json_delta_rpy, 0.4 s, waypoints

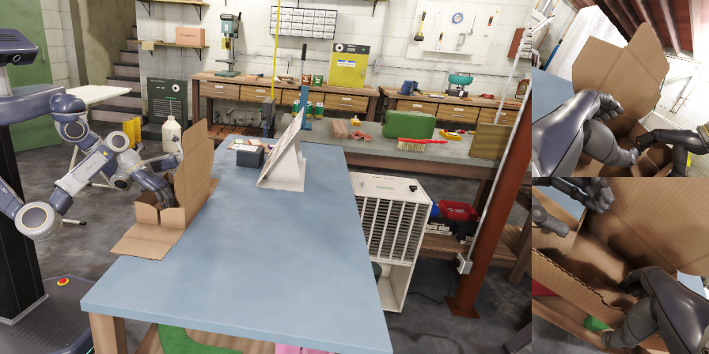R 529 64 23, 0 0 -100, 99 16 0, 75, tips 15 1 124, 21 92 125, 3 91 126, -12 92 122, -28 93 108. L 555 198 96, 5 -99 -14, -92 1 -39, 61, tips 17 -10 125, 21 -86 126, 4 -86 125, -12 -87 122, -25 -89 109. Base. Camera 1120 -826 575, -23 89 -38, 96 28 7

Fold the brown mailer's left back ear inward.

{"right": {"position": {"x": 6.2, "y": 2.1, "z": 0.7}, "rotation": {"roll": 0.0, "pitch": 0.0, "yaw": -0.7}, "thumb": {"thumb_x": 0.0, "thumb_y": 1.0, "thumb_z": 0.0}, "index": {"index_x": 0.0, "index_y": -0.1, "index_z": 0.0}, "middle": {"middle_x": 1.0, "middle_y": 0.7, "middle_z": -0.5}, "ring": {"ring_x": 0.0, "ring_y": 0.2, "ring_z": 0.0}}, "left": {"position": {"x": 0.1, "y": -2.2, "z": -11.1}, "rotation": {"roll": -0.4, "pitch": 0.7, "yaw": -0.3}, "grip": 0.42, "thumb": {"thumb_x": -1.5, "thumb_y": -12.3, "thumb_z": -0.8}, "index": {"index_x": -0.5, "index_y": 7.7, "index_z": -0.6}, "middle": {"middle_x": 0.0, "middle_y": 4.1, "middle_z": -1.1}, "ring": {"ring_x": -0.1, "ring_y": 0.1, "ring_z": 0.0}, "little": {"little_x": -3.3, "little_y": 0.9, "little_z": 0.3}}, "base": {"forward": 0.1, "left": 0.0, "turn_left": 0.0}}
